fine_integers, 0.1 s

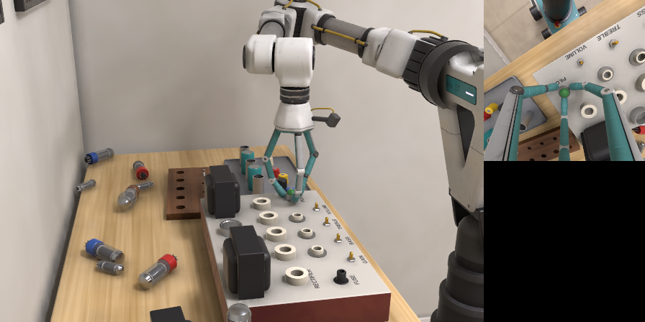R 370 -136 82, 0 0 -100, 84 55 0, 26, tips 0 -20 199, 16 9 200, -17 10 200. Base. Camera 599 983 570, -10 -93 -34, -99 11 -1
37005,-13640,8167,-14954,-27596,63,2595,0,-1970,19919,1608,915,19951,-1730,989,19969,0,0,0

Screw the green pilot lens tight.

36993,-13634,8169,-14955,-27593,63,1959,0,-1380,20018,1418,773,19950,-1660,1021,19954,0,-3,-1
